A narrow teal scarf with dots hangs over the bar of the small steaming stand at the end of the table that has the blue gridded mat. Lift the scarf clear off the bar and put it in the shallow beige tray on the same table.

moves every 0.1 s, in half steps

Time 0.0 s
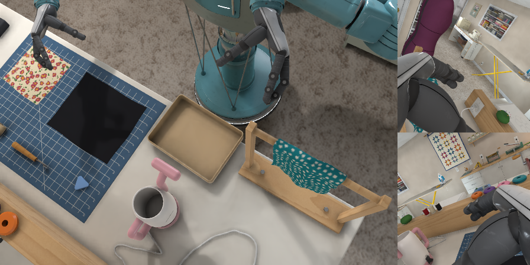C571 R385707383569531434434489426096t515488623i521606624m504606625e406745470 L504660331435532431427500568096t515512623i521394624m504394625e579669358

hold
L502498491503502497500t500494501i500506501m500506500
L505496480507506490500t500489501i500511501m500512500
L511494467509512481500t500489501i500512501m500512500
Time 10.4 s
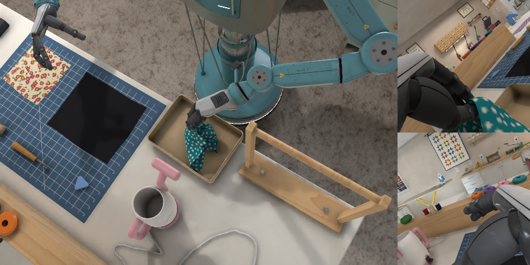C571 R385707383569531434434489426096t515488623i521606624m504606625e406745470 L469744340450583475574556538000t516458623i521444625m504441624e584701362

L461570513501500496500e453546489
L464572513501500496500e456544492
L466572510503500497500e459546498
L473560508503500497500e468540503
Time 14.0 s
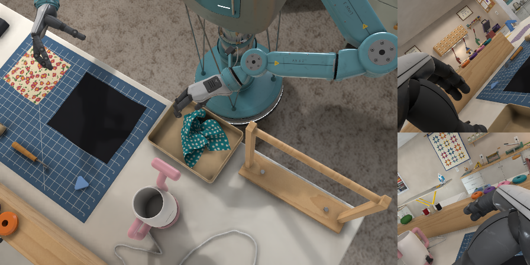C571 R385707383569531434434489426096t515488623i521606624m504606625e407745470 L466733346449583476574556537050t515486624i521421626m504420625e581698360

hold
hold
hold
hold
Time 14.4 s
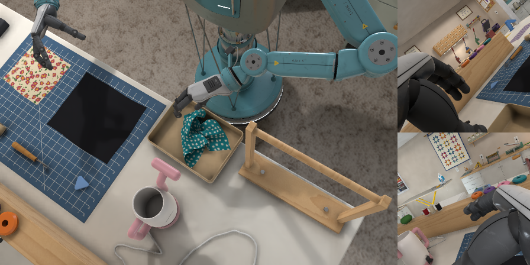C571 R385707383569531434434489426096t515488623i521606624m504606625e407745470 L466733346449583476574556537050t515486624i521421626m504420625e581698360

hold
hold
hold
hold
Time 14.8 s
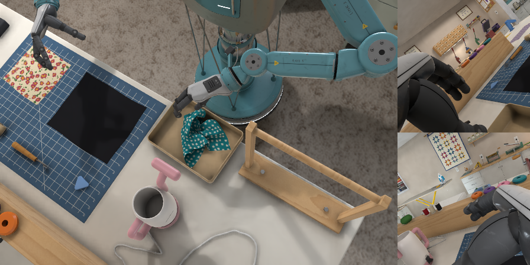C571 R385707383569531434434489426096t515488623i521606624m504606625e407745470 L466733346449583476574556537050t515486624i521421626m504420625e581698360

done
